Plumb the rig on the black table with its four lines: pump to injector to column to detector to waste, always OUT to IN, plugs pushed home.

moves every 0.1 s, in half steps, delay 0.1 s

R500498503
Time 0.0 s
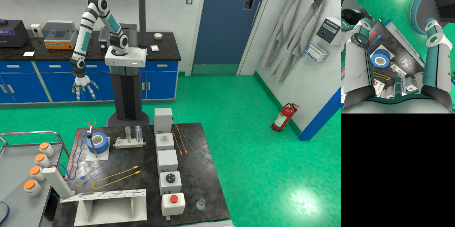C545 R357748544500600500600500502158t500410647i585472647m553573647r447573647l415472647e388612608

R501494493499494501500t500504500i496501500m498497500r502497500l504501500
R502488477497486503500t500507500i493502500m496494500r504494500l507502500
R507480454497476506500t500510500i491503500m494492500r506492500l509503500
R513474433497464509500t500510500i490503500m494491500r506491500l510503500
R524466413496450513500t500509500i490503500m494491500r506491500l510503500
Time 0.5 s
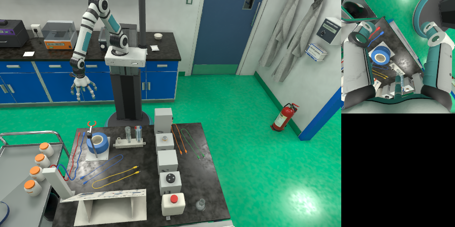C545 R359745534496600498598504520143t500420647i576475647m547564647r453564647l424475647e390613605

R535462395496438516500t500506500i490504500m494491500r506491500l510504500
R546462387498434517500t500505500i490504500m493491500r507491500l510504500
R556466388499434518500t500505500i490504500m493491500r507491500l510504500
R564472393501434520500t500507500i490503500m493491500r507491500l510503500
R573480398502432521500t500508500i489503500m493491500r506491500l510503500
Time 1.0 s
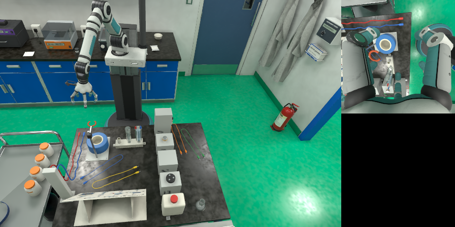C545 R371736504483598492567518572115t500430647i561480647m537551647r463551647l439480647e397619594

R581490401505434521500t500508500i489503500m493491500r507491500l511503500
R590498406505434521500t500508500i489503500m493491500r507491500l511503500
R596508415506436522500t500509500i489504500m493490500r507491500l511504500
R602518426509438522500t500509500i489504500m493490500r507490500l511504500
R596526439509444519500t500509500i489504500m493490500r507490500l511504500
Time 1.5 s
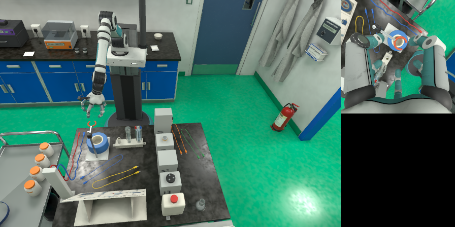C545 R396737479470594485510519598084t500443647i545485647m527538647r472538647l454485647e409631580

R580528455508454518500t500509500i488504500m493490500r507490500l512504500
R560522471506466514500t500510500i488504500m493490500r507490500l512504500
R540514483503478508500t500511500i488504500m493490500r507490500l512504500
R520508494502488504500t500512499i488504499m493490499r507490499l512504499
Rt500512499i488504499m493490499r507490499l512504499
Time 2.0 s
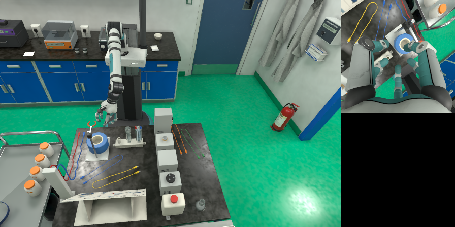C545 R411742470464591481480512597051t500459647i529491647m517524647r483524647l471491647e418640573

Rt500512500i494502500m496495500r504495500l506502500
R497498503499500499500t500511500i495502500m497496500r503496500l505501500
Rt500511500i497501500l504501500
Rt500504500i497501499m498497499r502497499l503501499
Rt500508496i485505493m491488493r509488493l515505493
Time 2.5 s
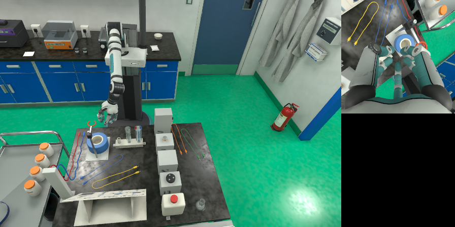C545 R411742471464591480479513597029t500475647i520494647m512517647r487517647l480493647e418640573

Rt500501500i499500500m500499500r501499500l501500500 B505500500
Rt500504501m501502501 B513500500
Rt500501502 B523501500
Rt500503498i496501498m498497498r502497498l503501498 B531501500
Rt500501500i501500501m501501501r499501501l498500501 B537501500
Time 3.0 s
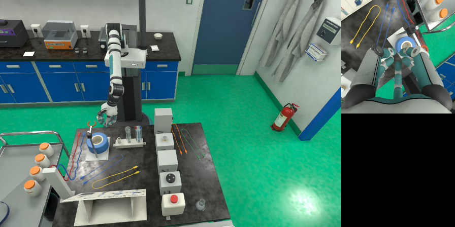C545 R411742462464591480479513597023t500479646i518494646m511515646r489515646l482494646e418640564

B541501500
B544501501
B544501501
Rr499501500 B541501500
B535501500
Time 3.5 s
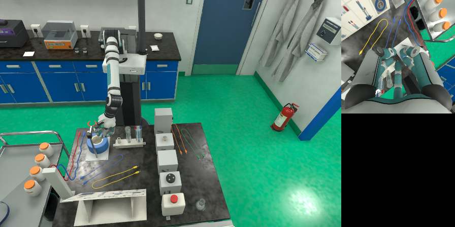C545 R412743441464591480479513597024t500479647i519494647m512516647r488516647l481494647e419640546

B529501500
B521500500
B512500500
hold
hold
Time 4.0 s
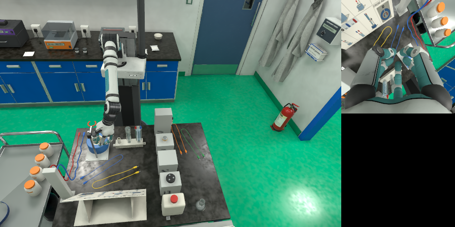C545 R413742429464591480479513597025t500479647i519494647m512516647r488517647l480494647e420639533

hold
hold
hold
hold
hold
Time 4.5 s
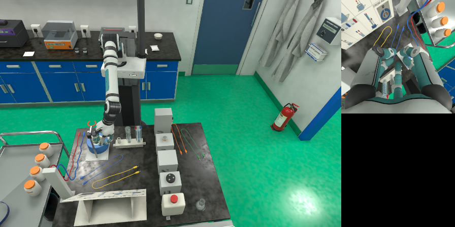C545 R413742429464591480479513597025t500479647i519494647m512516647r488517647l480494647e420640532

hold
R496520504
R494546503
R490572502
R489588503
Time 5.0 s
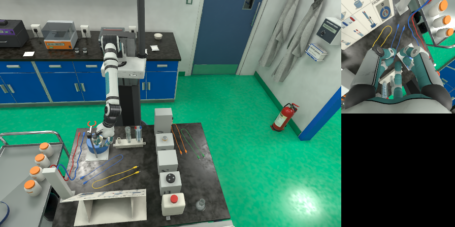C545 R412751430464591481479513597025t500480647i519494647m512516647r488517647l480494647e420644530

R487600505
R489602506
R488604508
R488604508
R487604505
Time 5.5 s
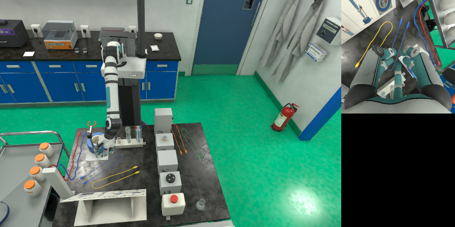C545 R409780431464591481479512597025t500480647i519494647m512516647r488517647l480494647e420659522

R489604503
R489606506
R489604506
R490590505
R490570505
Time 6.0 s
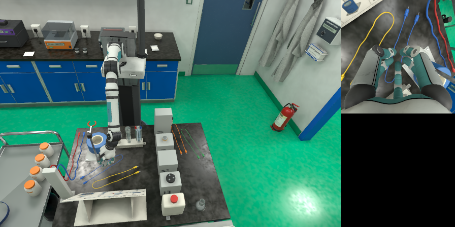C545 R407808431464591481479512597025t500480647i519494647m512516647r488517647l480494647e419680517

R493548504
R494530503
R496512502
R497502503
R499498501
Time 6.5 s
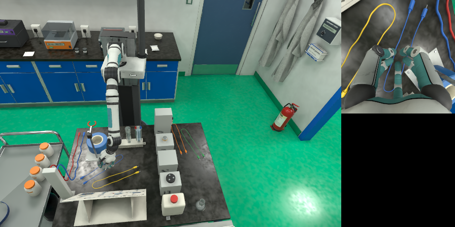C545 R406816431464591480479513597025t500480647i519494647m512516647r488517647l480494647e419687516

hold
R497500500t500502500i498501500m499498500r501498500l503501500
R489508498t500505500i494502500m497496500r503496500l506502500
R481520494t500505500m497495500
R484534496t500505500i494502500m496495500r504496500l506502500
R493540499t500505500i494502500m496495500r504495500l506502500
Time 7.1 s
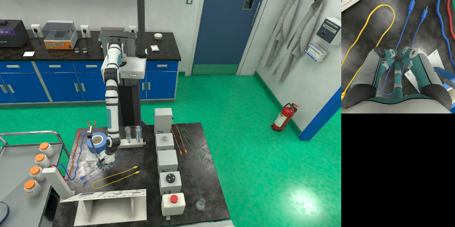C545 R404819430464591480479513597016t500484647i514496647m510513647r490513647l485495647e417693516

R496538502t500505500i494502500m496495500l506502500
R499528501t500505500i493502499m496495499r504495499l507502499
R499518501t500506500i492502501m495493501r504494499l508502501
R499512501t500506499r504493500
Rt500508499i492502499m495492499r505493501l507502500
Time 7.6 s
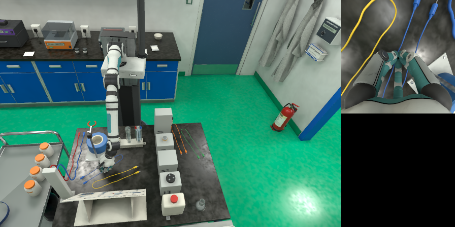C545 R403827430464591480479513597007t500489648i510497651m507509650r494510648l492498649e417700516

R497508506t500509498i490503496m493491496r505491499l507502498
R503510508t500511498r505491498
R512510514t500512496i492503496m493493496r503493497l506503497
R523510522t500513493i486505493m489488493r506489494l511505494
R532510530t500516491i482506491m486484490r507485492l515506492
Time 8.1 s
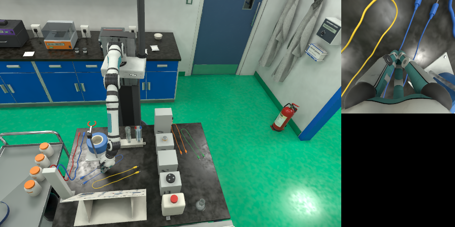C545 R405827431464591480479513597005t500489652i509497652m509509652r498507650l494497650e419699517

R541508535t500516491i482506491
R547508538m485484490
R548508539
R548508539
R548508539
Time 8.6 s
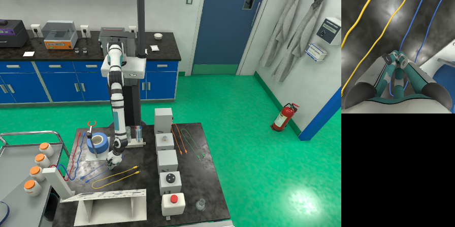C545 R417827438464591480479513597004t500489651i508497651m510508652r499507650l495498650e426693517

R548508539m485485490
R548508539
R548508539
R548508539
R547508538i483507491
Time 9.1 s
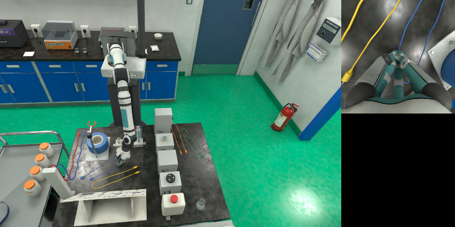C545 R430827447464591480479513597004t500489651i508496651m509507652r499507650l495497650e435689520

R541508535
R534508531
R526508525
R518508519
R509508514
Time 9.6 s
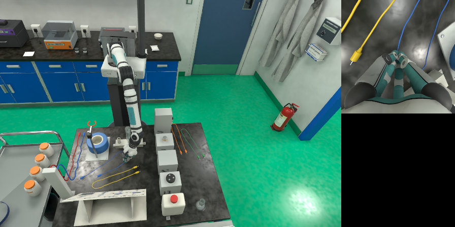C545 R440827453464591480479513597004t500489651i508496651m509507652r499507650l495497650e440688522

hold
hold
hold
R499494504t500515492i484506492m486487491r506487493l513506493
R496482502501504499500t500507494i493504496m491494495r501494497l504503497
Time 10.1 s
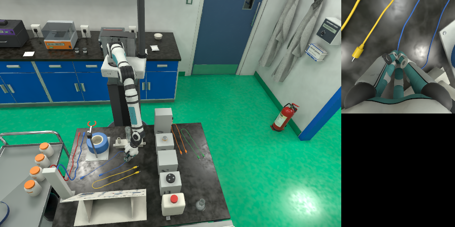C545 R441827454464591480479513597003t500489651i508496651m509507652r498507650l494497650e441687522

R496472496497520497500t500495497i506499497m500505497r494505498l492498498
R494470495494540495500t500489498i511498496m503509496r491510497l487497497
R493470493490558490500i512498496m504509495r491509496
R490470490488568489500t500496498i510498497m503507496l490498497
R490470488488574489500
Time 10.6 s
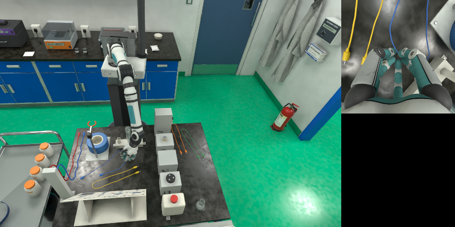C545 R439820452464592489520520596022t500478648i517494647m511515647r489514647l483494647e439684521

R488472486488574489500
R485472486488574489500
R484472485488574489500
R482474484488574489500
R478474482488574489500
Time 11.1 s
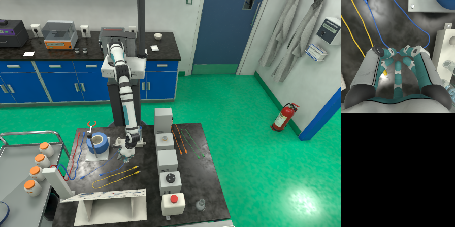C545 R436813448470595502578524558025t500480647i519494646m512517647r488516647l481494647e433684519

R478474482488574489500
R477474481488574489500
R475476480488574489500
R472476477488574489500
R469476477488574489500
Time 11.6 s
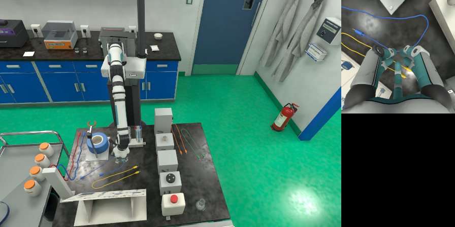C545 R430807442483598507598518491025t500480647i519494646m512517647r488516647l480494647e425683517

R469476477487574488500
R468476476487574488500
R468478476488572489500
R471482478490562490500
R475486482491550492500
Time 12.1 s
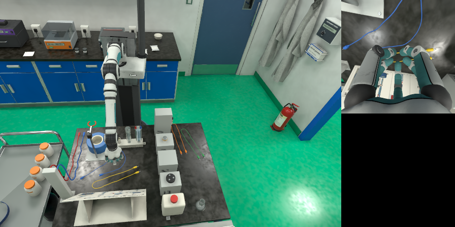C545 R423801435497600503572504431025t500480647i519494646m512517647r488516647l480494647e416680517

R481490488494536495500
R487492493496524496500
R494494497
hold
R499498501500500500500
